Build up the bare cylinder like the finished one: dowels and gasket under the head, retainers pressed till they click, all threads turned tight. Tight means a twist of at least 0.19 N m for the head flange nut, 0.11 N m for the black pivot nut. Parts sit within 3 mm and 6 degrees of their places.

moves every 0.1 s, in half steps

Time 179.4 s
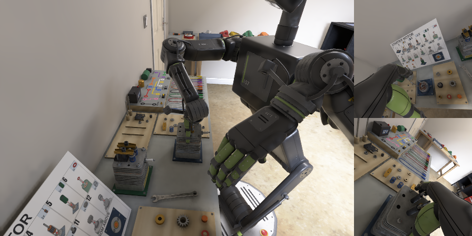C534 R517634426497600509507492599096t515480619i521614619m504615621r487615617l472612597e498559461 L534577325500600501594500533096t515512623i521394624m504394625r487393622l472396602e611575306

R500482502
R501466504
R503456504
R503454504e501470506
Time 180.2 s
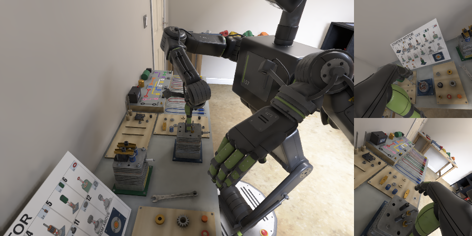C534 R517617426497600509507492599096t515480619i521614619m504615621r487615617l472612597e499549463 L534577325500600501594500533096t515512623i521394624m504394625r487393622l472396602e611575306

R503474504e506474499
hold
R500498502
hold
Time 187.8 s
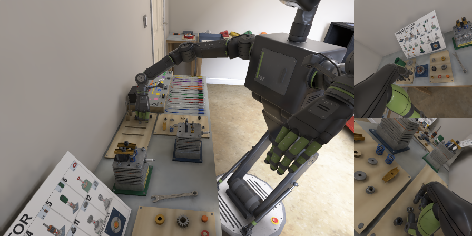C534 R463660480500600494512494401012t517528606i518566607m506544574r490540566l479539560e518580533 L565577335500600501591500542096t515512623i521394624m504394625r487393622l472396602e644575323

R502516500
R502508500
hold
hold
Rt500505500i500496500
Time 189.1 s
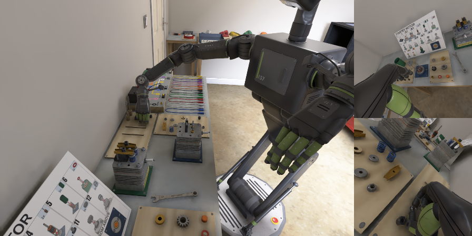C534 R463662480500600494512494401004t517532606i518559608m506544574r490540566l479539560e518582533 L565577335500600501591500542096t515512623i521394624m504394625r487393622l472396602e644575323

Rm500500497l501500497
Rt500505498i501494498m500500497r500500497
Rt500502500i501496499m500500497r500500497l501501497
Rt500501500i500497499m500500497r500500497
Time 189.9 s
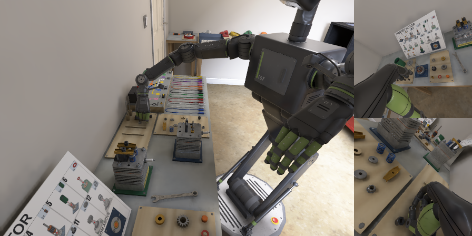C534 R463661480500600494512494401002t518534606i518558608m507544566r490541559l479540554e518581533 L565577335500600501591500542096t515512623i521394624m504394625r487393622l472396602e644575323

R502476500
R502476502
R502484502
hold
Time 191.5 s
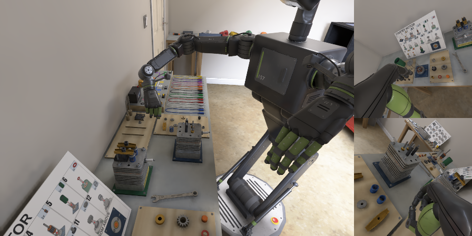C534 R481638456502600494536494407002t518534606i518558608m507544566r490541559l479540553e517570534 L565577335500600501591500542096t515512623i521394624m504394625r487393622l472396602e644575323

R558470424498478500500e483490465
R556468424500478500500e483488459
R556470424500478500500e480490451
R556468424498478500500e482490449
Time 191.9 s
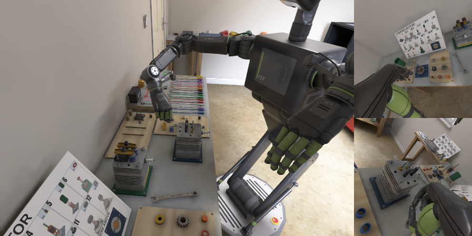C534 R493632439502600494551493414002t518534606i518558608m507544566r490541559l479540553e513567525 L565577335500600501591500542096t515512623i521394624m504394625r487393622l472396602e644575323

R556470426498480500500t499500500m500500501l500500501e484492448
R554466426498480500500e484486440
R554470430500478500500
R550474434500480500500
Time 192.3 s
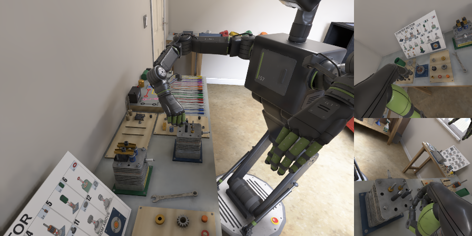C534 R505625422503600494564493424003t518533606i518558608m507544567r490541559l478540554e510565513 L565577334500600501591500542096t515512623i521394624m504394625r487393622l472396602e644576323

R538490447498486500500t500502499i501496498
R527510463498490498500
R513522484
R506526498
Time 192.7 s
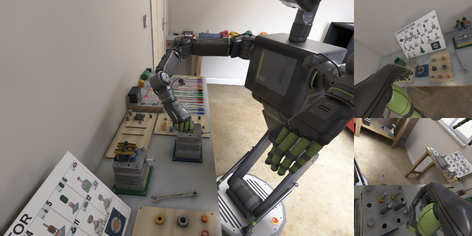C534 R510628415505600494569492428002t518534606i519558608m507544567r490541559l478540554e509567505 L565577334500600501591500542096t515512623i521394624m504394625r487393622l472396602e644576323

R502518504
R500504504500500502500
hold
hold
hold
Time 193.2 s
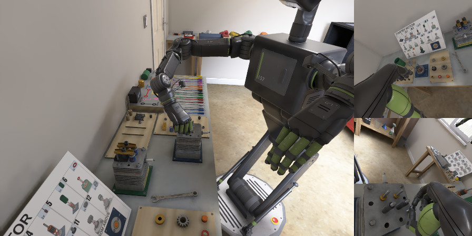C534 R510630415504600494569493428002t518534606i519558608m507544567r490541559l478540554e509568504 L565577334500600501591500542096t515512623i521394624m504394625r487393622l472396602e644575323

hold
R500498504e500494498
hold
R500498504
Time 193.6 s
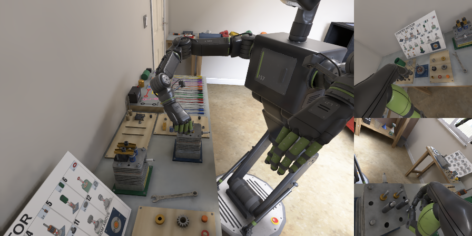C534 R510630415504600494569493428002t518534606i519558608m507544567r490541559l478540554e509567504 L565577334500600501591500542096t515512623i521394624m504394625r487393622l472396602e644575323

hold
hold
hold
R502500504498500502500
R502504504
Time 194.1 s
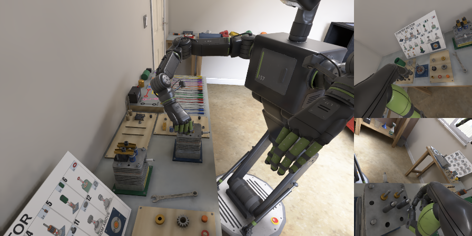C534 R510630416503600493569493428002t518534606i519558608m507544567r490541559l478540554e509567505 L565577334500600501591500542096t515512623i521394624m504394625r487393622l472396602e644575323

R502506504498498502500
R502504502
R502504502
R502504502
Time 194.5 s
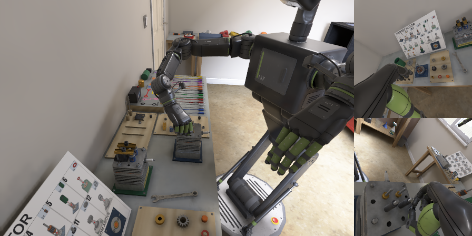C534 R510632416502600493570493428002t518534606i519558608m507544567r490541559l478540554e509568505 L565577334500600501591500542096t515512623i521394624m504394625r487393622l472396602e644575323

hold
R500500504
Rl500500499
hold
R500498504500504500500t500503499i501495498m500501499r499501499
R500498504500516500500m500501498l500501499
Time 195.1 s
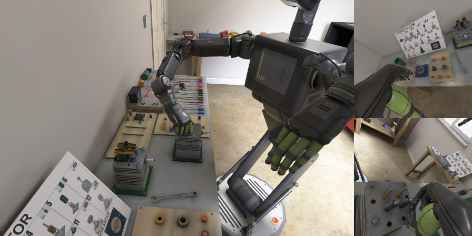C534 R510632416502600493569493428002t518534606i519558608m507544567r490541559l478540553e509568505 L565577334500600501591500542096t515512623i521394624m504394625r487393622l472396602e644575323

R500498504500532500500t500504499i501494497r500501498
R500500504500552500500m500500498r500501498l500501498e501472532
R500500504500566500500t500504498m500500498r500501498
R500500506500564500500t500505498i501493496
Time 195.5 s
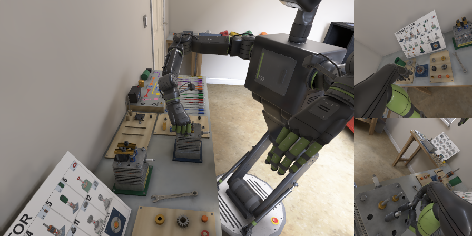C534 R510632416500600493539493408003t517534606i519558608m507545564r490543557l478541552e510563512 L565577334500600501591500542096t515512623i521394624m504394625r487393622l472396602e643576323

R500500504500560500500t500506498i501492496e504430500
R500500504500550500500i501491495e507408474
R500500504498538500500t501506497r500500499e509416464
R500500506500530500500e507452476
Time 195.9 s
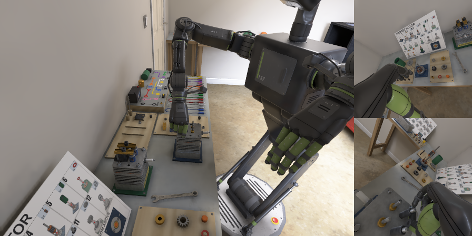C534 R510632416497600492503493400003t517534606i518558608m507545563r490543556l478541551e511546508 L565577334500600501591500542096t515512623i521394624m504394625r487393622l472396602e644575323

R500500504500524500500
hold
hold
hold
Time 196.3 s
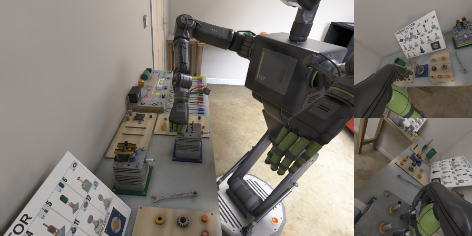C534 R510632416497600493493492401002t518534606i518558608m507545563r490543556l478541551e512544508 L565577334500600501591500542096t515512623i521394624m504394625r487393622l472396602e644575323

R500498504
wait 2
Rt500504499i501495498
Rt500501500i500499500
Rt500498500i500502500
Rt500495502i499504500
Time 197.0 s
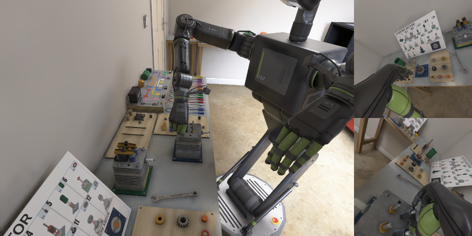C534 R510632416496600493493493401004t518533606i518560608m507545563r490543556l478541551e512544508 L565577334500600501591500542096t515512623i521394624m504394625r487393622l472396602e644575323

Rt500493501i499507499m500499502r500499502l500500501
Rt500495500i499507499m500499506r500499504
Rt500498499i500504500l501498505
Rm500500506r500499506l501499503
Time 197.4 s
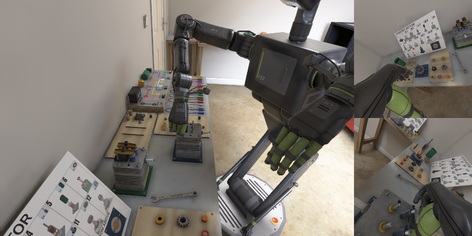C534 R509632416497600493493493401013t518527606i517567608m507544569r490542560l478540554e512544508 L565577334500600501591500542096t515512623i521394624m504394625r487393622l472396602e644575323

Rm500500505l501498506e498510504
Rm500500504r500499505
R502492504m500500503r500499503e500508508
R502476502r500500502l500500502e501506516
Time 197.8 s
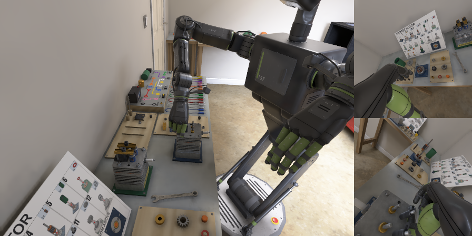C534 R510631416497600493493493401013t518528606i518566608m507543574r490540565l479539559e511546510 L565577334500600501591500542096t515512623i521394624m504394625r487393622l472396602e644575323

R502460502r500500501e503502522
R502444502e505496526
R506432510e509486530
R511420522500496502500
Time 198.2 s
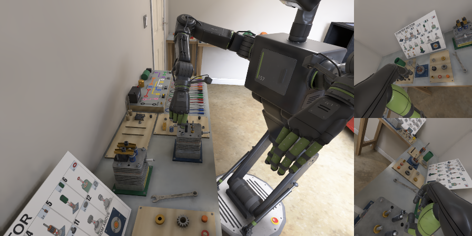C534 R510618417496600493493493401013t518528606i518566608m507543574r490540566l478539560e513545515 L565577334500600501591500542096t515512623i521394624m504394625r487393622l472396602e644575323

R523440539500490504500
R538488563498484508500
R547524579498482510500
R549540584498480510500
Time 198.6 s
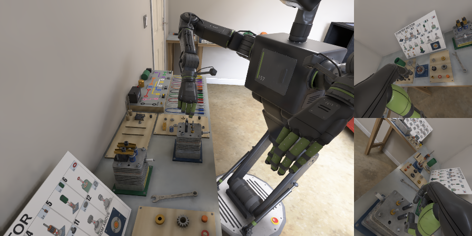C534 R518617431490599491505492400012t518528606i518566608m507543574r490540566l478539560e517544529 L565577334500600501591500542096t515512623i521394624m504394625r487393622l472396602e644575323

R549544582498480510500
R549546580500480510500e533550579
R549544578500480510500e543560583
R549544580500480510500e555560584
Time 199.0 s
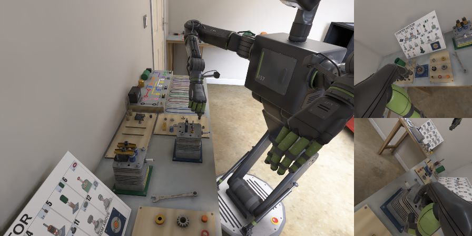C534 R528627449484598488521492403012t518528606i518566608m507543574r490540566l478539560e525555547 L565577335500600501591500542096t515512623i521394624m504394625r487393622l472396602e644575323

R549544580500480508500e563550578
R549544580498482510500e572538574
R544554573498484510500e572532558
R534570557500486508500e549530534
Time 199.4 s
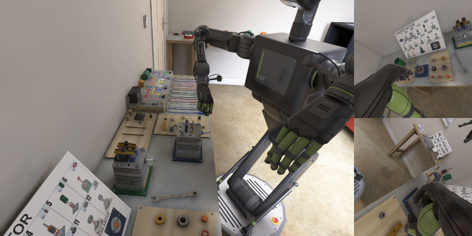C534 R537638465478596485534493406012t518528606i518566608m507543574r490540566l478539560e540565563 L565577335500600501591500542096t515512623i521394624m504394625r487393622l472396602e644575323

R519576537502490504500
R509574516
R502562502
R500544500500500500500
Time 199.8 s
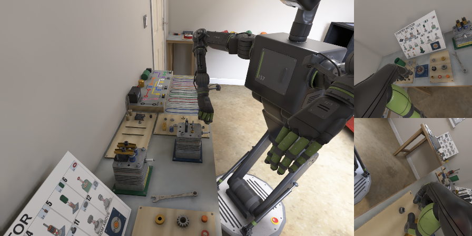C534 R539653468478596485537494407012t518528606i518566608m507543574r490540566l478539560e539569562 L565577335500600501591500542096t515512623i521394624m504394625r487393622l472396602e644575323

R500526502
R502510502
hold
hold
R500498500
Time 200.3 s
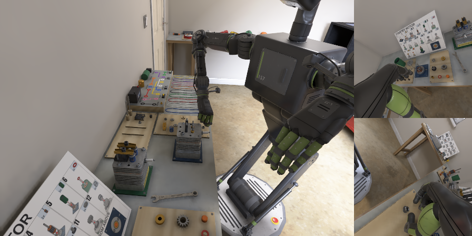C534 R539656468478596485537494407012t518528606i518566608m507543574r490540566l478539560e538570561 L565577335500600501591500542096t515512623i521394624m504394625r487393622l472396602e644575323

hold
hold
R500498498
hold
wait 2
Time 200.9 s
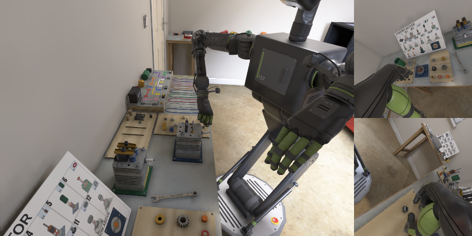C534 R539656468478596485537494407012t518528606i518566608m507543574r490540566l478539560e538571561 L565577335500600501591500542096t515512623i521394624m504394625r487393622l472396602e644575323

R502508500
R502516500
R502520502
R500518502
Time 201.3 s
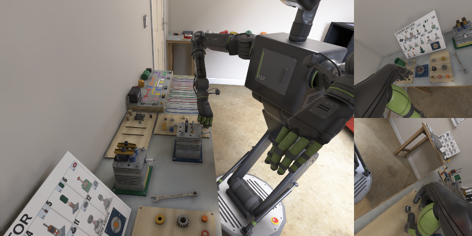C534 R539659467478596485537494407012t518528606i518566608m507543574r490540566l478539560e537572560 L565577335500600501591500542096t515512623i521394624m504394625r487393622l472396602e644575323

R502516500
R502514500
R500508502
R500502502
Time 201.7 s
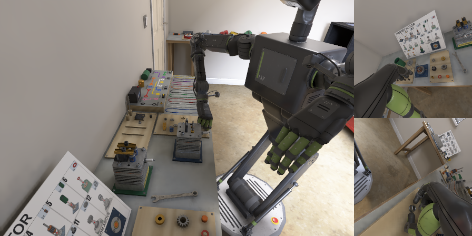C534 R539662467478596485537494407012t517528606i518566608m507543574r490540566l478539560e536574559 L565577335500600501591500542096t515512623i521394624m504394625r487393622l472396602e644575323

hold
hold
Rt500504501i500495500
hold
Ri500495500
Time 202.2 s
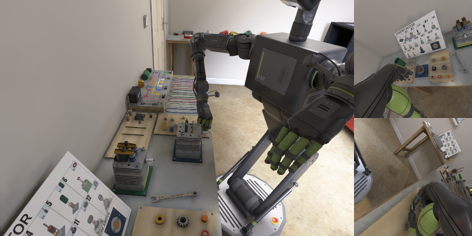C534 R539662467478596485537494407007t517531606i518562608m507543574r490540566l478539560e536574559 L565577335500600501591500542096t515512623i521394624m504394625r487393622l472396602e644575323

Rt500503500i500495500
Ri501495500
Rt501498500i501495500
Rt500498500i500499500
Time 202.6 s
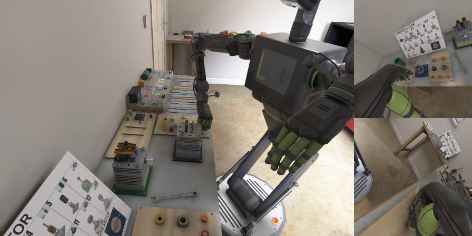C534 R539662467478596484537494407005t517531606i519558608m507543574r490540566l478539560e536574559 L565577335500600501591500542096t515512623i521394624m504394625r487393622l472396602e644575323

Rt500502499i500498499m500500499r500500499l501500499
Rt501505498i501496497m500500497r500500497l501500497
Rt501506498i501495497
Rm500500497r500500497l501500497
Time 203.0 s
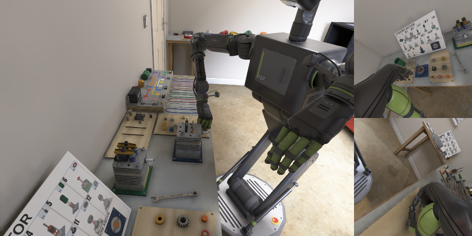C534 R539662467478596485537494407004t518533606i518559608m507544571r490540563l479539557e536574559 L565577335500600501591500542096t515512623i521394624m504394625r487393622l472396602e644575323

Rt500505498i501493497m500500497r500500497l501500497
R502498502m500500497
R502492502m500500497r500500497l500500498
R502486500i501492496m500500497r500500497l500500498
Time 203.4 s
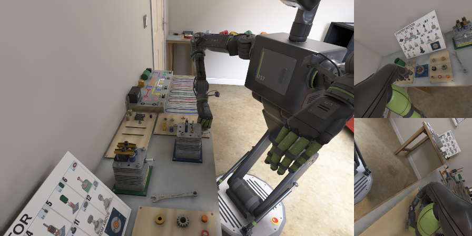C534 R539661468478596485537494407004t518533607i518559608m507544568r490540560l479539554e536573559 L565577335500600501591500542096t515512623i521394624m504394625r487393622l472396602e644575323

R500482500
R500480502m500500497r500501497l500501498
R502476502
R502480500
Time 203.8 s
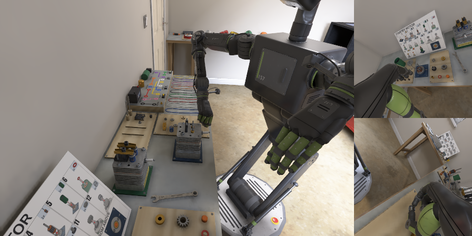C534 R539657468478596485537494407004t518533607i518559608m507544565r490541557l479540552e537571560 L565577335500600501591500542096t515512623i521394624m504394625r487393622l472396602e644575323

Rm500501498r499501499l500501499
hold
hold
Rr500502499l500501500
R502498502
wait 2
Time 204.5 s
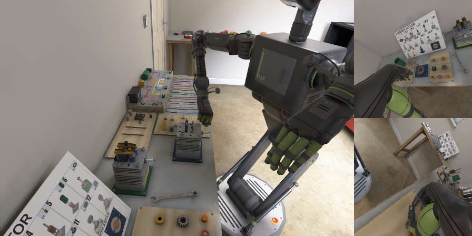C534 R539656468478596485537494407004t518533607i518559608m507545563r490543556l478542551e538571561 L565577335500600501591500542096t515512623i521394624m504394625r487393622l472396602e644575323

hold
R502482498
R500466494500494500500
R495456482500478502500e490484494
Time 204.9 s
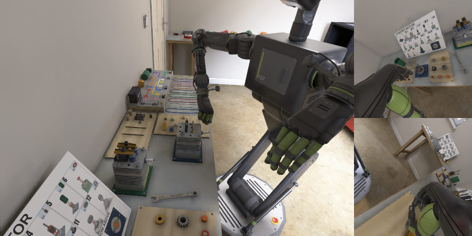C534 R538652467478596484540494409004t518533607i518559608m507545563r490543556l478542551e538569561 L565577335500600501591500542096t515512623i521394624m504394625r487393622l472396602e644575323

R491454470502462502500e471486477
R487452458502448500500e453488456
R482452449502440500500e442492442
R482450443502434502500e436494424
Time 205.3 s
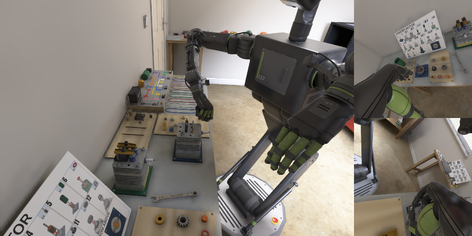C534 R535641457484596478573496432004t518533607i518559608m507545563r490543556l478542551e529567553 L565577335500600501591500542096t515512623i521394624m504394625r487393622l472396602e644575323

R484448440502430502500e435492416
R484448440502430500500e437488402
R482448441502430500500e445488398
R482448443500432502500e452486389
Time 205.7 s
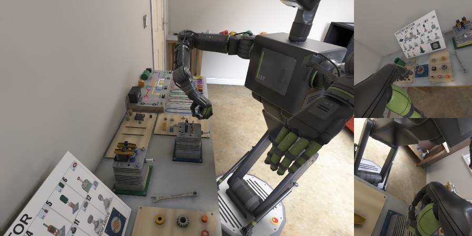C534 R532630443496597474598498478004t518533607i518559608m507545563r490543556l478542551e516565532 L565577334500600501591500542096t515512623i521394624m504394625r487393622l472396602e644575323

R484452444500434502500e462484389
R489472454502446502500e475492403
R491490466502460500500
R493512484502478500500
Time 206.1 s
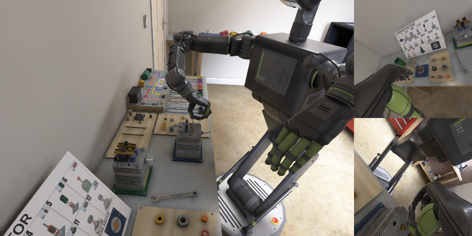C534 R529626433505597476599498515004t518533607i518559608m507545563r490543556l478542551e510563512 L565577334500600501591500542096t515512623i521394624m504394625r487393622l472396602e644575323

R498526498
R500522506t499505497
hold
hold
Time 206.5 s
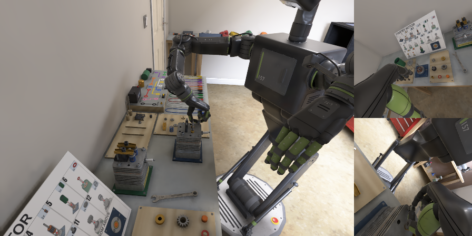C534 R529629434505597476599498516004t518533607i518559608m507545563r490543556l478542551e510565510 L565577335500600501591500542096t515512623i521394624m504394625r487393622l472396602e644575323

hold
R500502502
R500506502500498498500
R500508504
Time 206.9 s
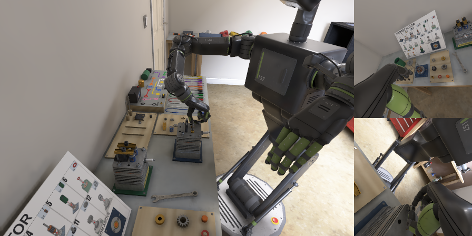C534 R529631433506597476599498516004t518533607i518559608m507545563r490543556l478542551e510566509 L565577334500600501591500542096t515512623i521394624m504394625r487393622l472396602e644575323

R500506504
R500506502
R502506502
Rt499506497i501493497
